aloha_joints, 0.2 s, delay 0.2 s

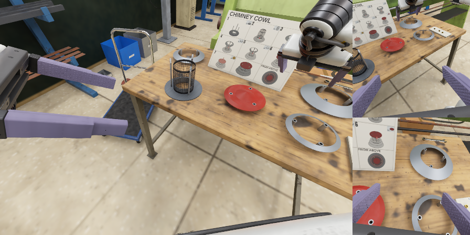R joints 83 65 -70 109 -134 111 82, 502 -491 207, 31 -62 -72, -83 -55 12, 128. L joints 45 39 -5 135 -80 91 5, 348 79 298, 21 -83 -52, -95 -29 8, 128. Torso joints 367. Base. Camera 147 -10 473, 64 -8 -76, -13 -99 0
[0.787, 0.678, -0.096, 2.357, -1.393, 1.580, 0.080, 1.00, 1.447, 1.140, -1.222, 1.900, -2.341, 1.946, 1.439, 1.00, 0.367, 0.000, 0.000, 0.000]

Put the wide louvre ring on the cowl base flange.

[0.786, 0.678, -0.096, 2.357, -1.394, 1.580, 0.080, 1.00, 1.356, 1.250, -1.217, 1.751, -2.412, 1.861, 1.565, 1.00, 0.367, 0.000, 0.000, 0.000]
